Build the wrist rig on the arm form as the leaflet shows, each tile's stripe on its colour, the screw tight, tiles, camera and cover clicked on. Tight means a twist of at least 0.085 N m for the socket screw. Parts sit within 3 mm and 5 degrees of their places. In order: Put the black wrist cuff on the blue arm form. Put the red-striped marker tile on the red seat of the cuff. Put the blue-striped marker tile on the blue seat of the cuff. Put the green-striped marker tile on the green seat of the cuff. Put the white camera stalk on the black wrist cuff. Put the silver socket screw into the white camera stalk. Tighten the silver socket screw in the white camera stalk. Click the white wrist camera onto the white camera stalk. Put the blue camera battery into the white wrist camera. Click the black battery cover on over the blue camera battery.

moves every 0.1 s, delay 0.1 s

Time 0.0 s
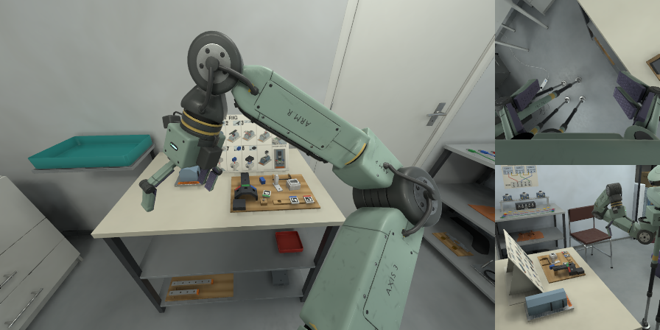C532 R466557315460592494553528580120e565550306

hold
R500497500
R500490500e500491500
R500482500e500482500
R500477500e500477500
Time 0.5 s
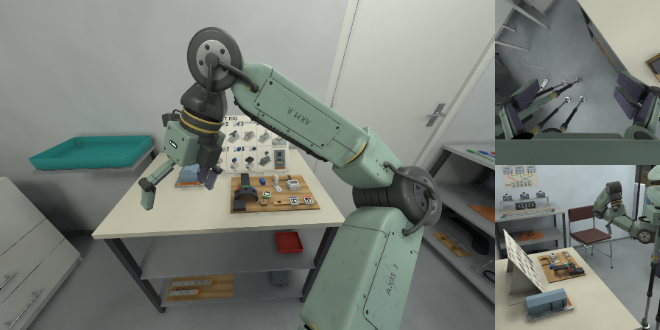C532 R466556315460592494553528580120e565551306

R500476500e499477500
R500477500e499478500
R500482500e501481500
R500490500e502487500
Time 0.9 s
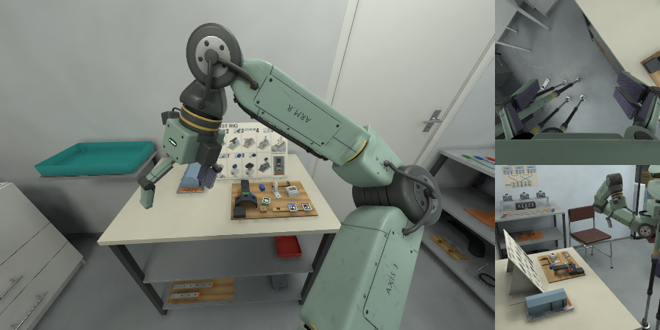C532 R466555315460592494553528580120e564550306

hold
hold
hold
hold
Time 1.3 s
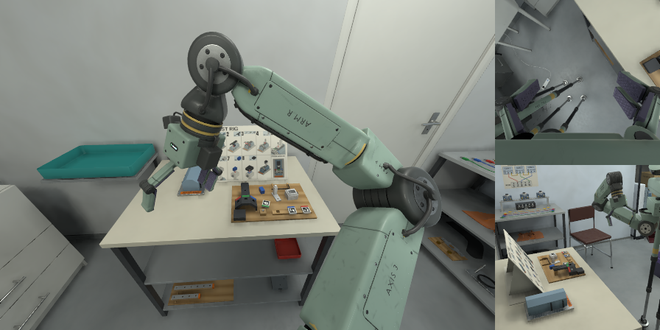C532 R466557315460592494553528580120e565550306

hold
B503501504
B510502515
B520505531
B530508545
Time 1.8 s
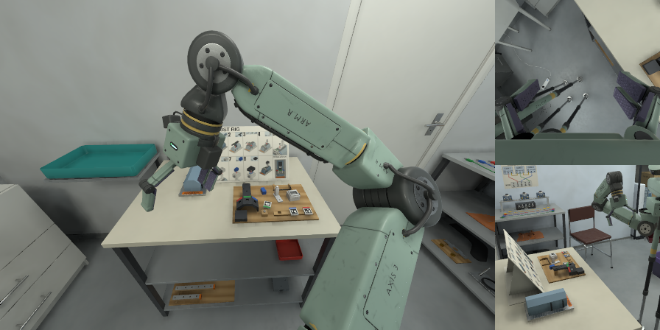C532 R466557315460592495553528580120e565550306

B538511555
B542512562
B545513568
B545513569
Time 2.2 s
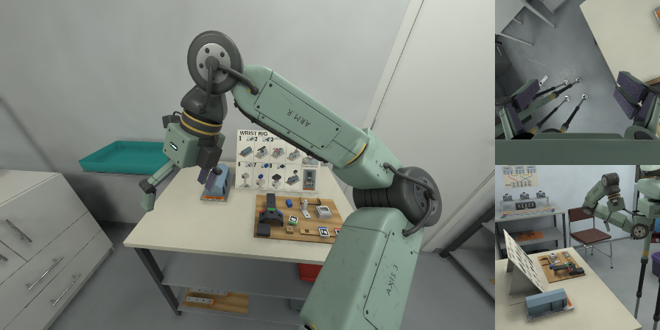C532 R466557315460592494553528580120e562550311

B543513565
B538511557
B533509549
B523506535
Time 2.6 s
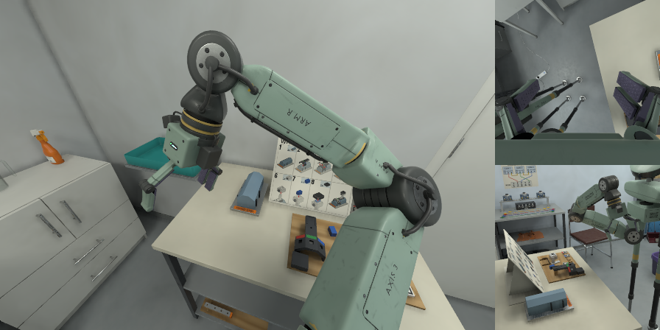C532 R466557315461592494553528580120e565550306

B514504522
hold
hold
hold
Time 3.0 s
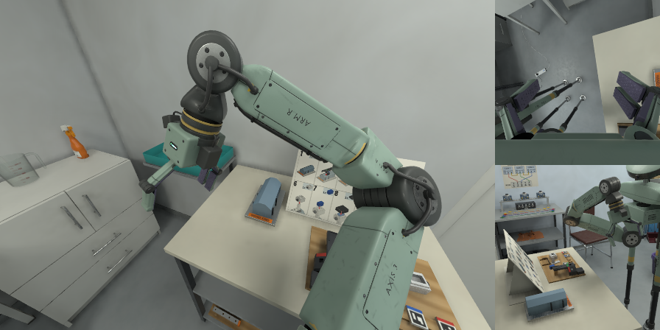C532 R466557315461592494553528580120e565550306

hold
hold
hold
R504501500500500500460
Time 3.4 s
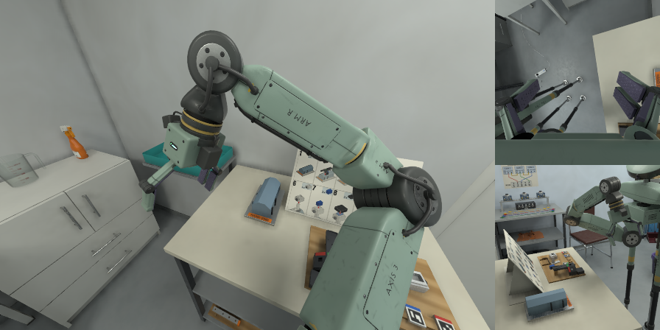C532 R466557315460592494553528580120e565550306

R510504501500501499460
R520507503501502498460
R528510504503504496460
R532512505505508493460
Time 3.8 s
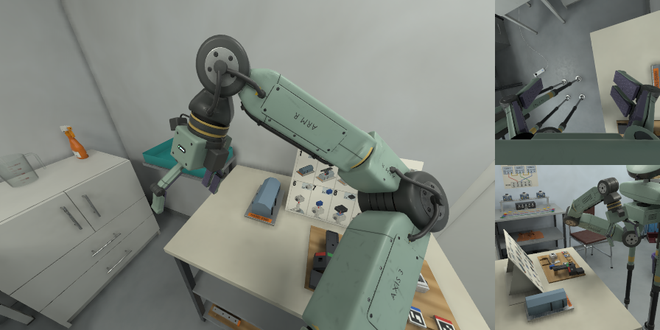C532 R469558315461592495554527579112e568552304

R532512505506511490464
R530510505506512489500
R530510505507513490500
R530511505507513491500
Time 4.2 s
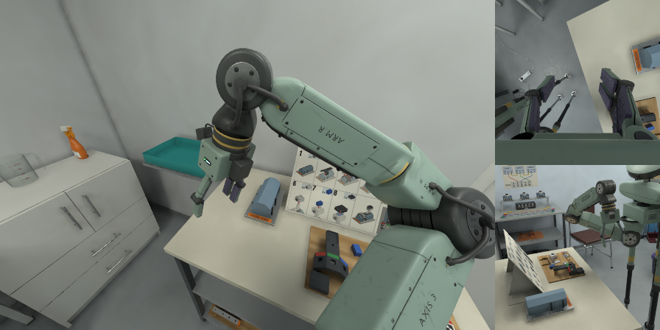C532 R483563317472596506567515573077e576551294

R531511505506514491500
R533512505506515492500
R534512505506515493500e514491461
R536514505505515494500e514492458
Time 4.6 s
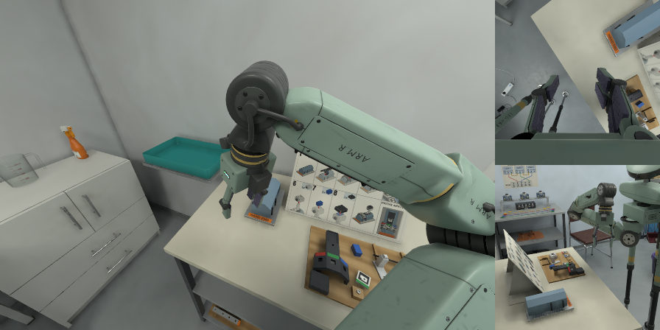C532 R498569320490597522583496555064e582549282

R538515505504516496500
R539516506502517498500
R541518506501518499500
R541519505501518500500e509503459
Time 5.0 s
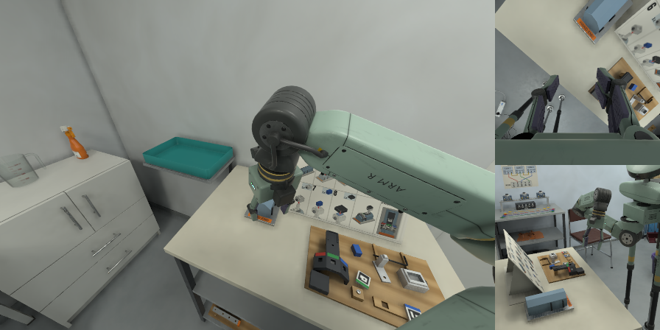C532 R515575322502596528594489533064e588550266

R541518505500517501500e506501459
R541519505500517502500
R540520506500517503500
R540520506500517503500
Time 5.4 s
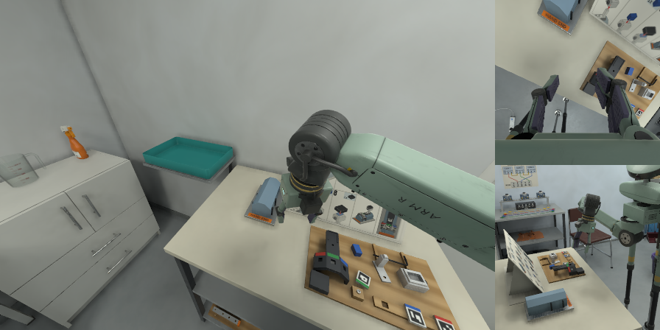C532 R533584324507596527599490507064e592554250

R540520505501517504500
R538521505502517503500
R537523505503517502500
R536525505504515502500
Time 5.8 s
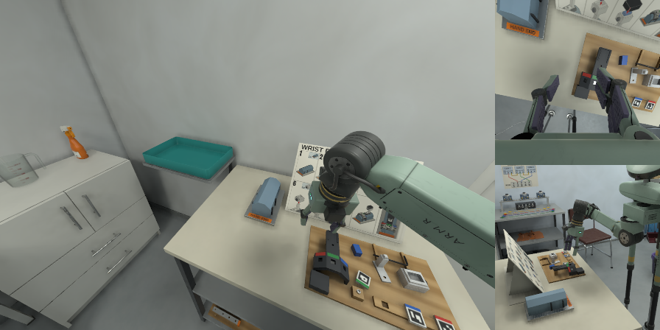C532 R549592326508596525599496484064e594561240

R533526505504512501500
R525524504503507500500
R516521503502504500500
R507515502
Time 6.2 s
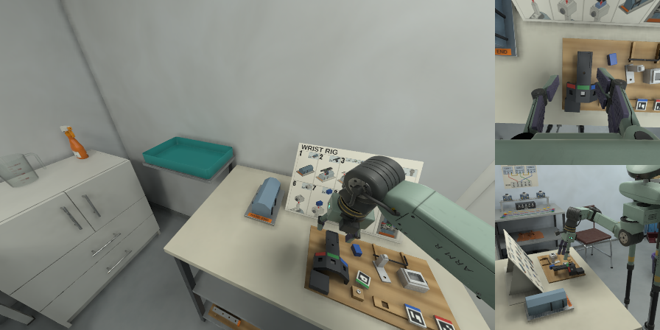C532 R565604328511595528593500464064e595570232

R502510500
hold
R500501500
hold
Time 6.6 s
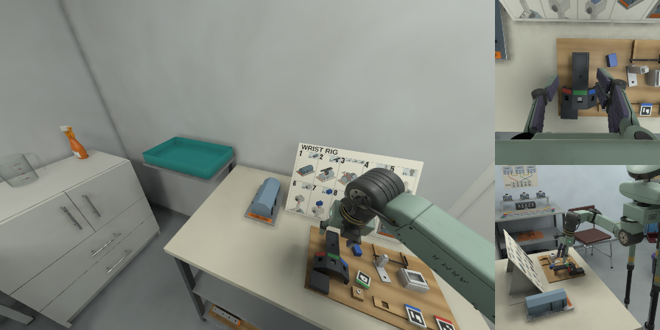C532 R567609329512595529593500462064e595573230

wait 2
R501507500500500500490
R503515500
R504522499501500500500
R503526499
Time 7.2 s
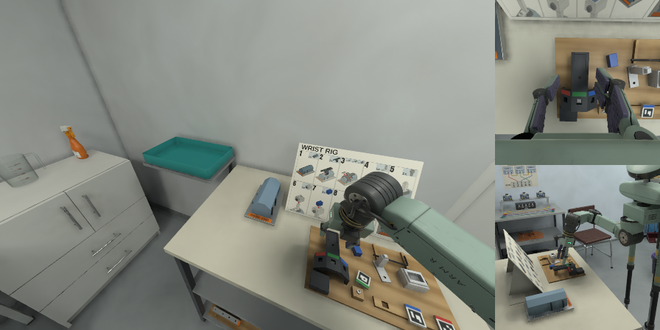C532 R568612329512595529593500462058e595574230

R502522499
R501513499
R500506499
hold
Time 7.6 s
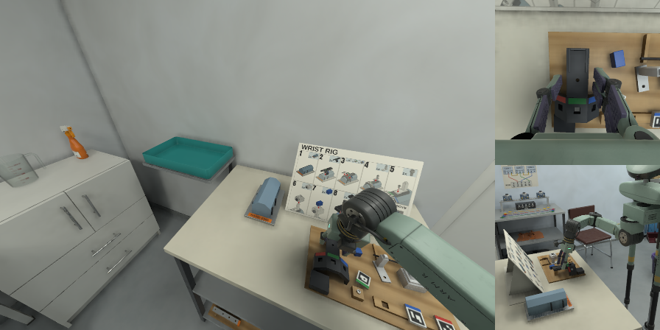C532 R569621328512595530593500462054e595580228

hold
R500500501500500500460
R500500501500500500460
R500500500500500500460
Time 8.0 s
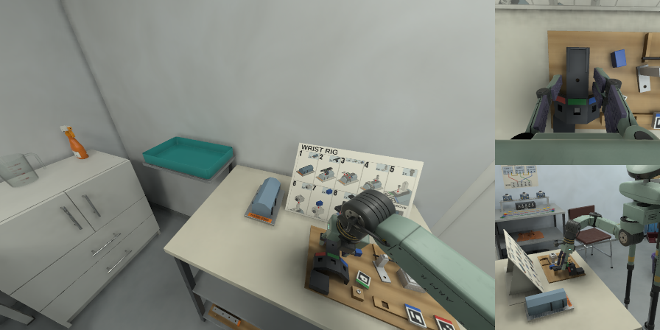C532 R569622328512595530593500462053e595580228

R500500500500500500460
R500500500500500500460
R500500500500500500490
R500500500500500500490
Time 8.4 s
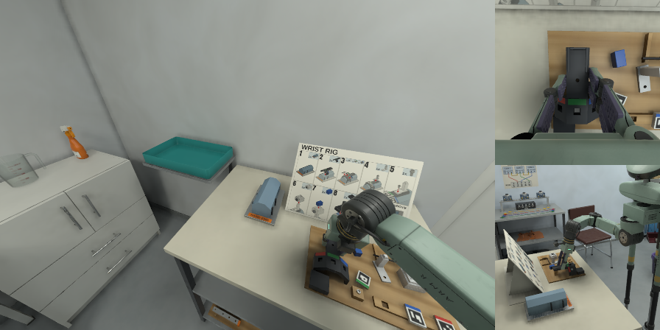C532 R569622328512595530593500462038e595580228

R500500500500500500490
hold
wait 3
R500495500
R500488500
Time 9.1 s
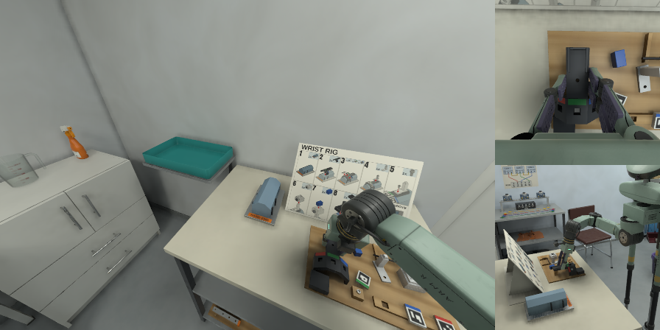C532 R568622328512595530593500462037e595580228

R499479500e500492505
R498472502
R492469512499501499500
R485472522
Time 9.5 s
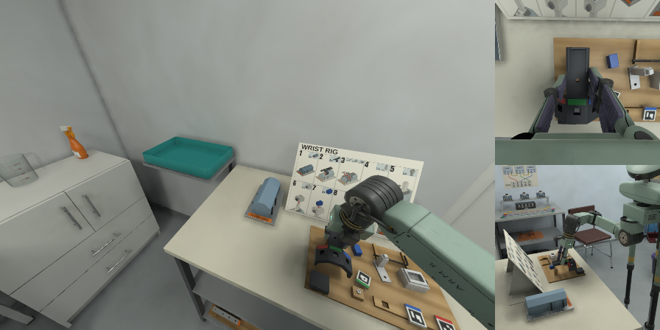C532 R568611329512595530592500462037e595576229

R477476532500500498500
R474480538
R471483540501500500500
R470485542502499501500
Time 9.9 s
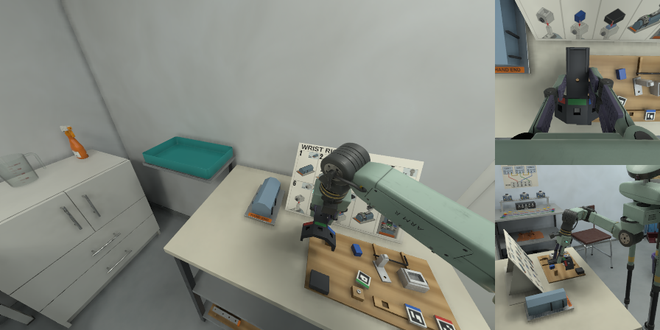C532 R558601344514595529592498462037e595565248

R470487543503499502500
R470488542503499503500
R470490542503499503500
R471492542
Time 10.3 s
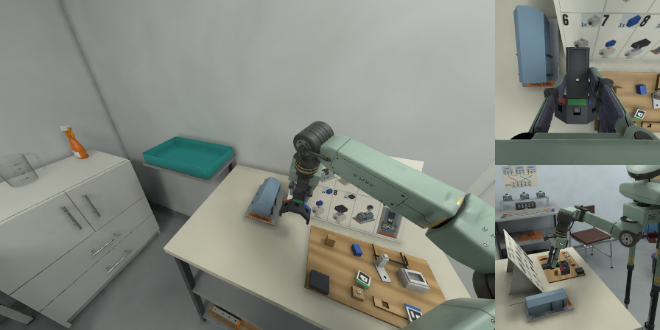C532 R544596363511594531593502463037e590558269

R470493543e478494546
R470495543500500500500e475496546
R471499541500500499500
R474503537499500498500
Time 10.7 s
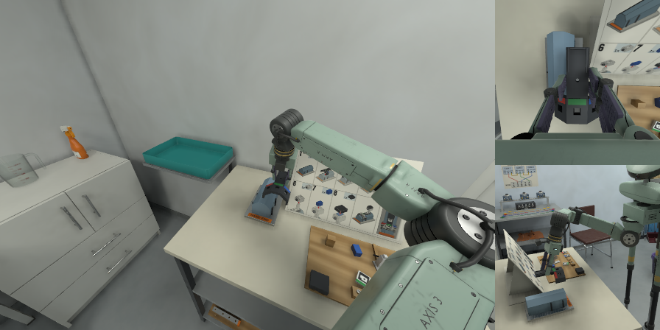C532 R531594382510594531593503463037e580556290

R480509529
R487514519500500499500
R495514509
R498511503
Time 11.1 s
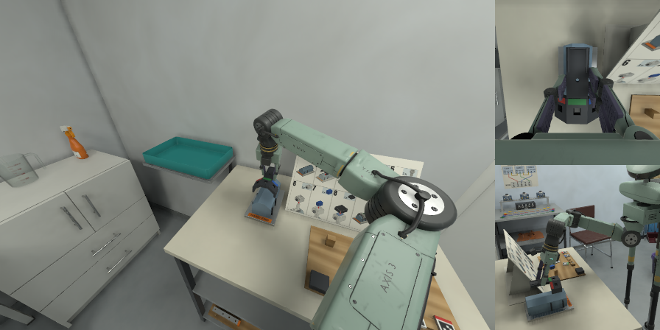C532 R523598393512595530593500463037e570556303

hold
R501501500
hold
hold
hold
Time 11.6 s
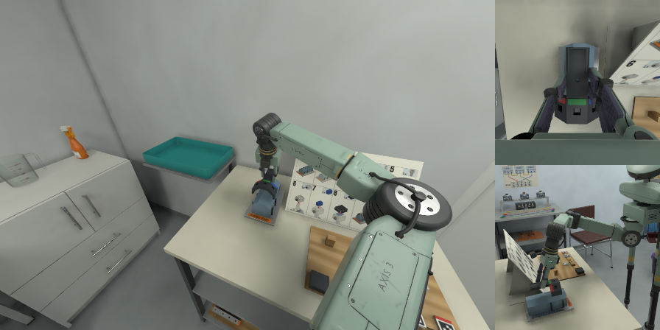C532 R523600393512595530593500463037e570557304

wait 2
R500503500
R500508499
R501513499
R502516499500501500500
R502514499
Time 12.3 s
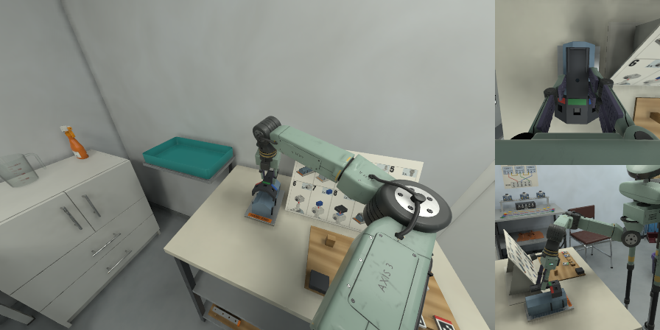C532 R523603393512594531593500463037e571558304

R501511499
R500509500
R500509500
R500509500
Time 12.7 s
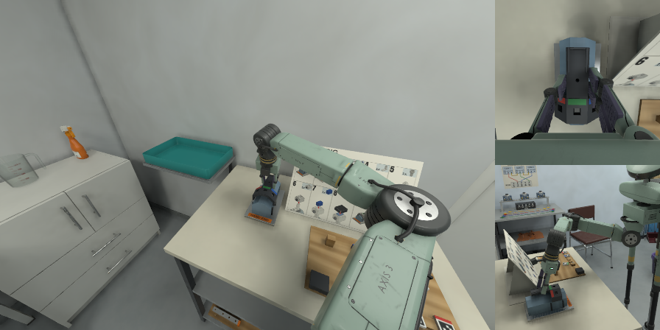C532 R524609393512594530593500462037e572561304

R500508500
R500506500
R500504500
hold
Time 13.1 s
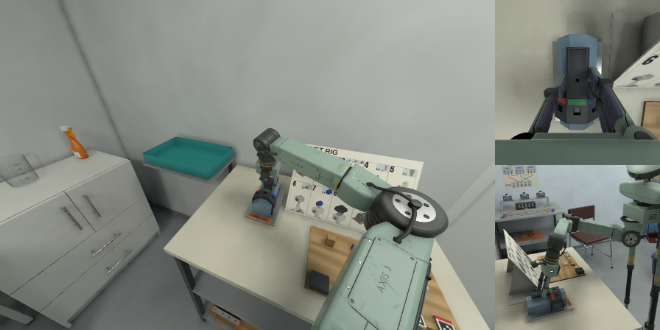C532 R524612393512594530593500462037e572563304

hold
R500501500500500500510
hold
hold
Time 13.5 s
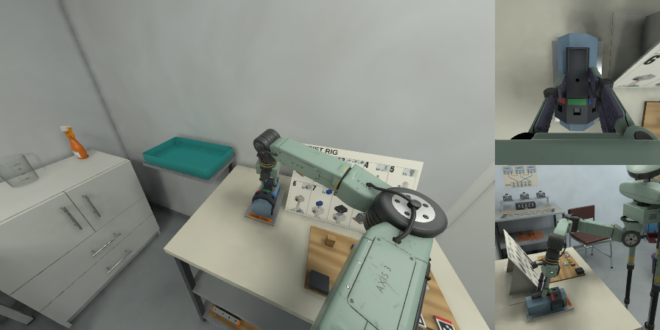C532 R524613393512595530593500462040e572563304

hold
hold
hold
R500495500
R500489499
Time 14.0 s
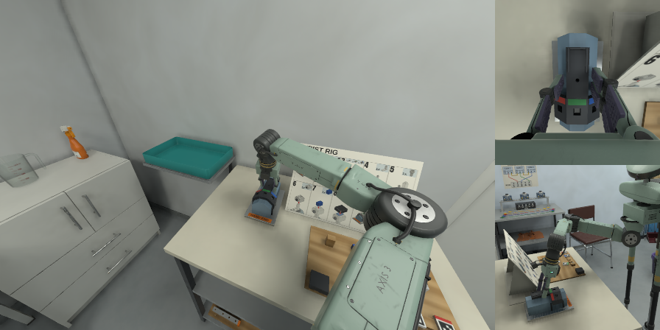C532 R524613393512595530593500462047e572563304

R501483498
R505480495
R513482486499498500500
R521486476499495500500
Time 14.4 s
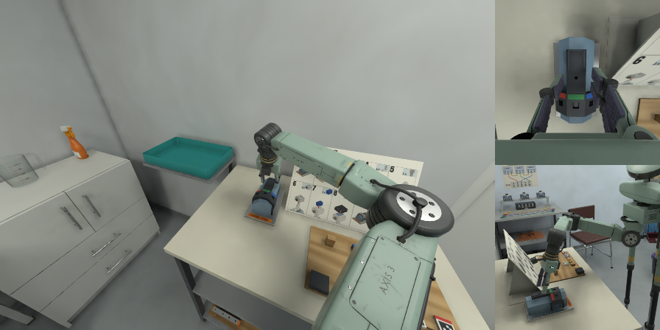C532 R525606392512595530592500462047e572560302

R528491468499492500500
R532495464499488499500
R534499462498485497500e526508457
R535501461497484496500e523510457
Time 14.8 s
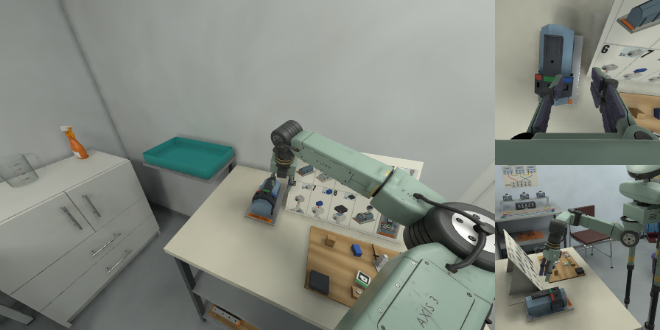C532 R536602379509595531596499474047e583559287

R535502461497483494500e520508455
R534502462498483493500e516507456
R533503463497484492500
R533503464496485491500
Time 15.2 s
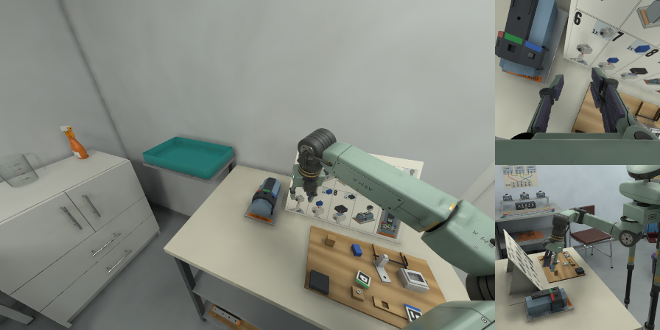C532 R551602362510595531600490498047e591563268

R532504465496485491500
R532504465496485491500
R532504464495485491500
R531504465494486491500
